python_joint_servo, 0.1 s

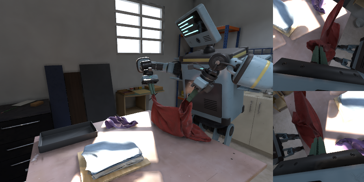R joints 117 64 -98 128 105 -58 -14, 379 -168 1110, 14 52 -84, 97 -25 0, 3. L joints 90 52 -62 123 98 -78 -6, 397 130 1139, 12 -51 -85, -97 -24 1, 2. Torso joints 499. Base. Camera 976 533 1330, -54 -81 -22, -83 56 -2
right.servo_j([2.036, 1.122, -1.713, 2.240, 1.839, -1.013, -0.241])
right.gripper.move(0.003)
left.servo_j([1.578, 0.905, -1.080, 2.140, 1.713, -1.364, -0.103])
left.gripper.move(0.002)
torso.move(0.499)
base.move(0.000, 0.000, 0.000)

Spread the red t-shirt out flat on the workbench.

right.servo_j([1.983, 1.068, -1.744, 2.160, 1.789, -0.981, -0.275])
right.gripper.move(0.005)
left.servo_j([1.553, 0.879, -1.140, 2.061, 1.657, -1.326, -0.173])
